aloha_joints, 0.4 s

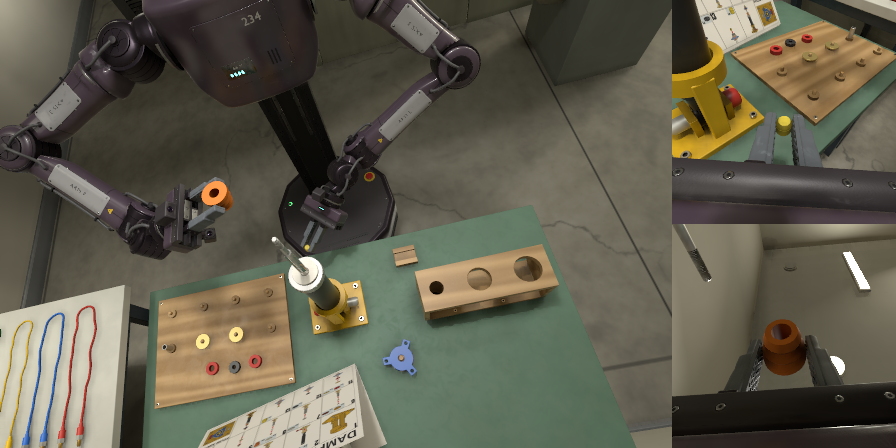R joints 63 72 -92 115 43 46 92, 450 -107 1230, 12 88 46, -99 13 0, 42. L joints 35 41 -100 106 23 -18 -137, 400 -49 824, 57 -70 -43, -77 -63 0, 15. Torso joints 766. Base. Camera 820 118 1745, -44 -8 -89, 25 94 -21
[0.617, 0.719, -1.740, 1.848, 0.408, -0.310, -2.398, 0.14, 1.106, 1.264, -1.600, 2.006, 0.749, 0.808, 1.603, 0.38, 0.766, 0.000, 0.000, 0.000]

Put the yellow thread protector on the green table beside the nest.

[0.591, 0.495, -1.717, 1.552, 0.390, -0.251, -2.355, 0.00, 1.148, 1.043, -1.532, 1.799, 0.672, 0.767, 1.634, 0.30, 0.766, 0.000, 0.000, 0.000]
